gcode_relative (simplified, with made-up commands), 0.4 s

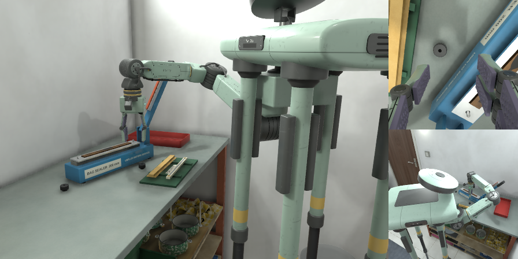R 459 406 127, 0 0 -100, 34 94 0, 55. Base. Camera -693 552 436, 92 -30 -24, -31 -95 1

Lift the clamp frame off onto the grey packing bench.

G91 G1 X18.5 Y73.3 Z9.3 A0.1 B0.2 C-27.1 S61.9
